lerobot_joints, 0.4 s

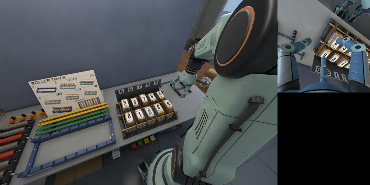R joints 48 2 114 7 59 -131, 259 -281 1089, -1 1 -100, 17 98 1, 76, tips 0 -46 147, 40 23 147, -40 23 147. Torso joints 279. Base. Head -30 47. Camera 41 170 1528, 58 -34 -74, -51 -86 0
{"j1.pos": 48.1, "j2.pos": 2.5, "j3.pos": 113.9, "j4.pos": 6.7, "j5.pos": 59.3, "j6.pos": -131.3, "grip.pos": 54, "thumb_x.pos": 0.0, "thumb_y.pos": -45.7, "thumb_z.pos": 146.6, "index_x.pos": 40.1, "index_y.pos": 23.2, "index_z.pos": 146.7, "middle_x.pos": -40.1, "middle_y.pos": 23.0, "middle_z.pos": 146.8, "t1.pos": 278.5, "forward.pos": 0.0, "left.pos": 0.0, "turn_left.pos": 0.0, "pan.pos": -30.4, "tilt.pos": 47.4}

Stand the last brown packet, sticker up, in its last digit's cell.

{"done": true}
